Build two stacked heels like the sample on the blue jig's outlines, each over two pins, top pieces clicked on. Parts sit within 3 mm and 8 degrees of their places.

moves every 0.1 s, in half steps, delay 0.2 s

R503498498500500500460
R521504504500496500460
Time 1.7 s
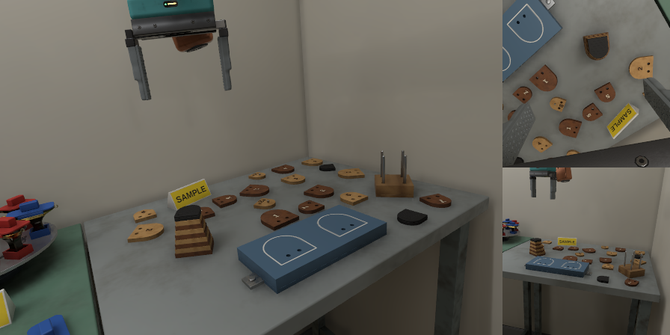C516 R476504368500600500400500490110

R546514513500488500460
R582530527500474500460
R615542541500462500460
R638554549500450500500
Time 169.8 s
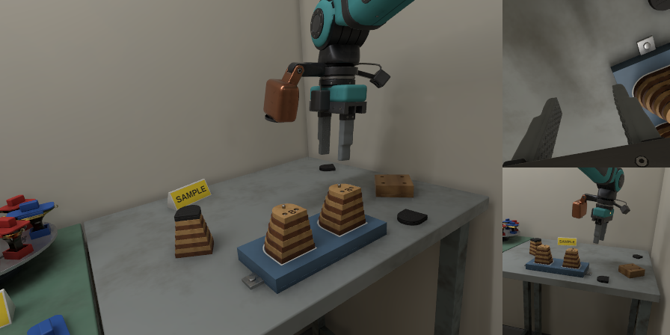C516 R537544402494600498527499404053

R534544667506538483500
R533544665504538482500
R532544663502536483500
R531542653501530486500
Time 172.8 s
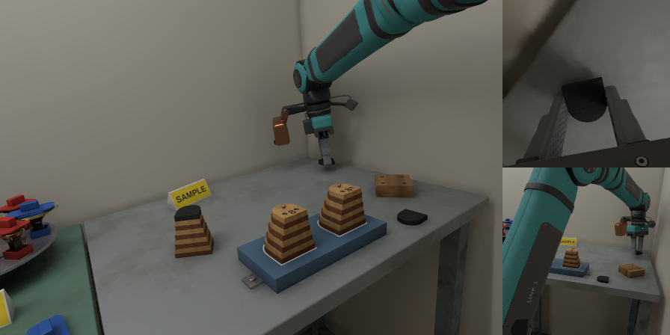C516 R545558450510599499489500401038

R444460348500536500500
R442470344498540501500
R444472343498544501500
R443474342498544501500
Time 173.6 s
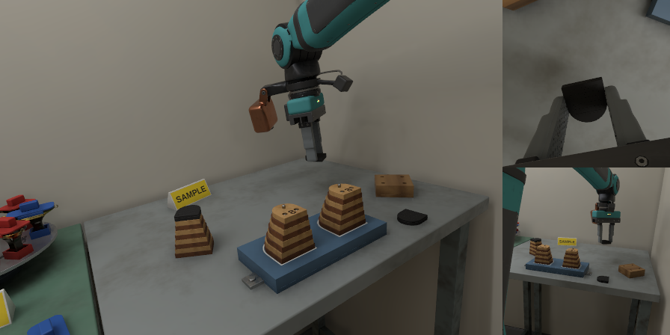C516 R528544404509599495450500413038

R444474343501544502500
R444474343501542502500
R444474343499540503500
R445478350498536501500
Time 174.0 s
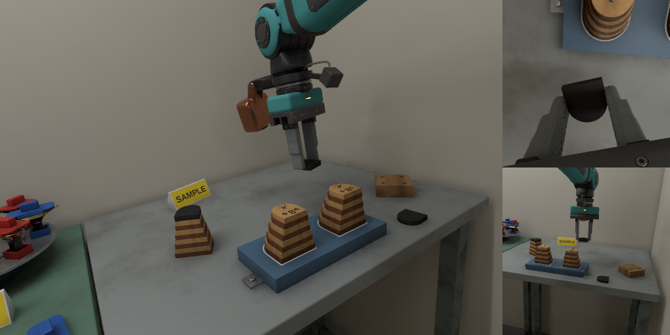C516 R518540376508600494428501431038

R450488365498530501500
R459502386498524501500
R471516420498516501500
R482524452
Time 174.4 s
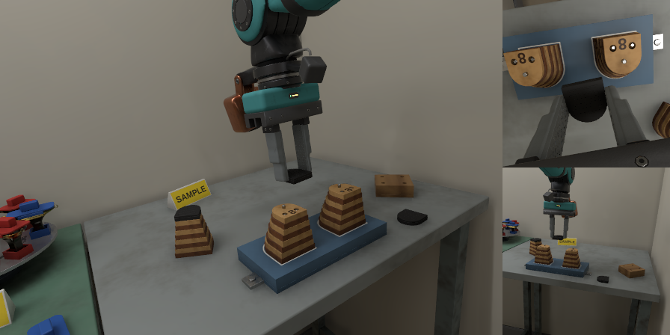C516 R510538356506600492418501443038

R492520477
R498512492
hold
hold
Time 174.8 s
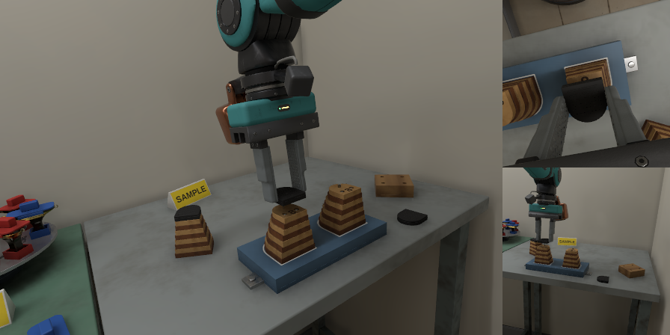C516 R507542348505599491415500448038

hold
R503502498
R503506498
R503508496
R501508497
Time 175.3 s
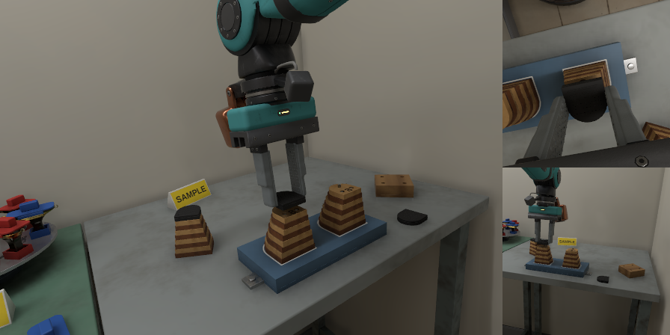C516 R507542347505599491415500448038

R501506497
R502506499
hold
hold
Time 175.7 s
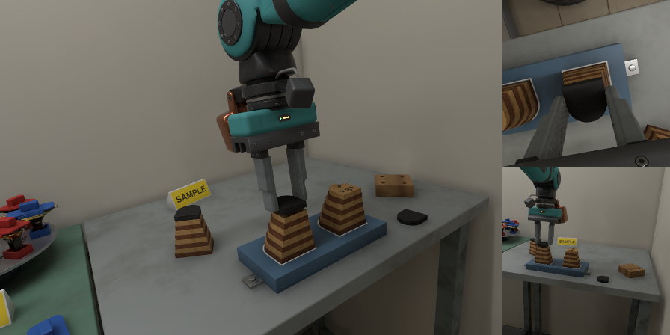C516 R507544347505599491415500448038

R502508499
R502512499
R501516497
R501522497
hold
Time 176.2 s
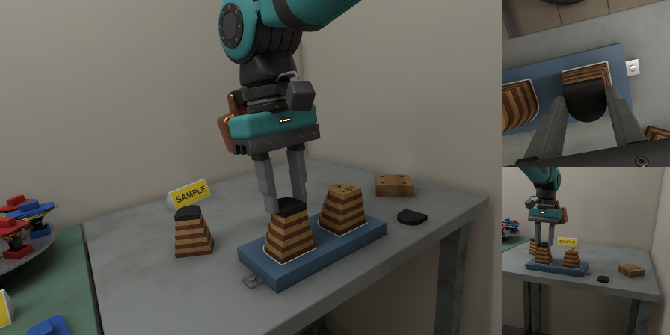C516 R508544347505599491415500448038

hold
R502514499
R502508499
R502504499
R502502499
R502500499
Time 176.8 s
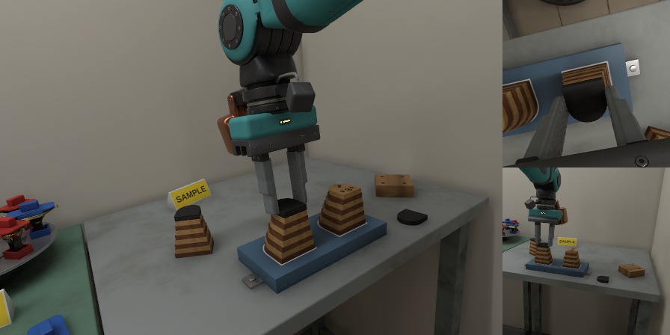C516 R508545347505599491415500448038

hold
hold
R501496497
R501492497
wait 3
R502496499
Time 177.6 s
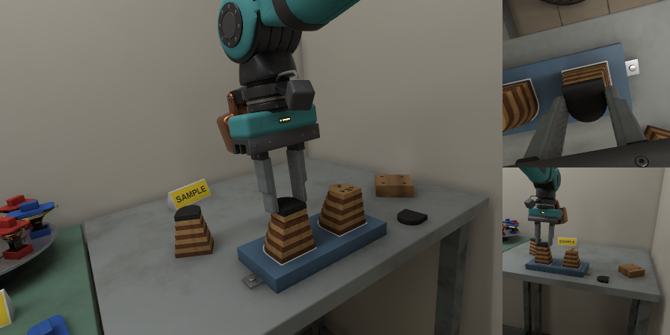C516 R507544347505599491415500448038

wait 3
R501500497
R501502497
hold
R502502499
hold
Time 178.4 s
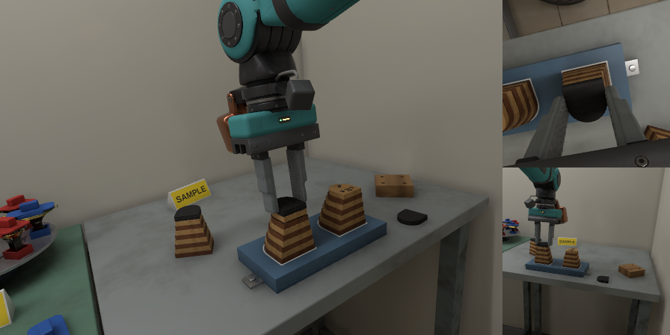C516 R507544347505599491415500448038

R502500499501500502517
hold
hold
R503496496500500500500
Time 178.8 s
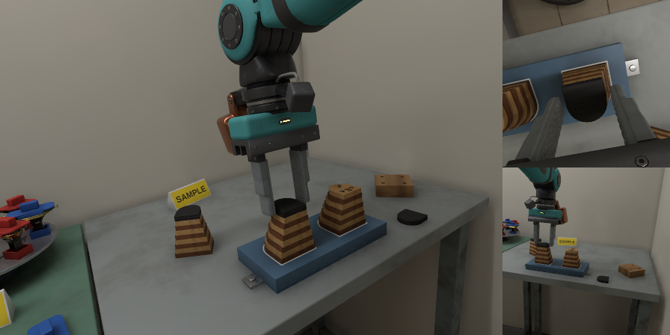C516 R507545347505600491415500448055

R503492498
R510466501
R525440507
R565434526503498501500
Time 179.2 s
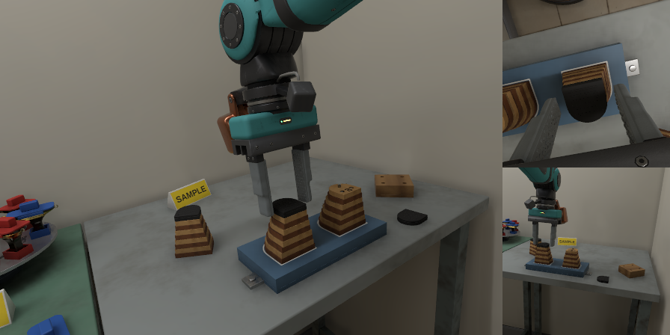C516 R508544347505599491415500448055

R607446543505498502500
R641480556506496503500
R657506563507496505500
R663526565509494504500
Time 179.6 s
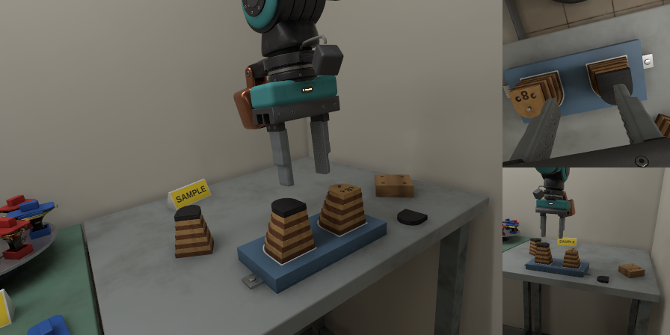C516 R524535354504600494415500447055

R663538565509494504500
R656554561509494504500
R643572555508496502500
R611590543505496502500
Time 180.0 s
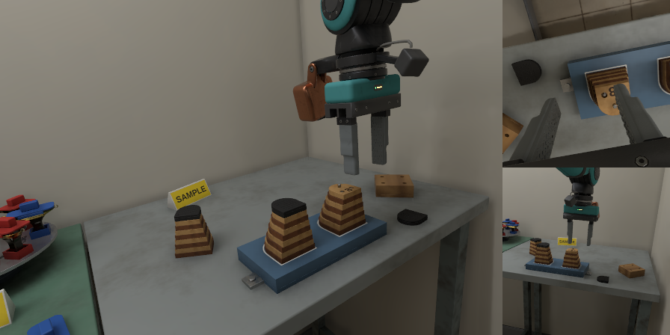C516 R546540364501600497417499444055

R577600530504498500500
R544592517
R520574507
R509544500
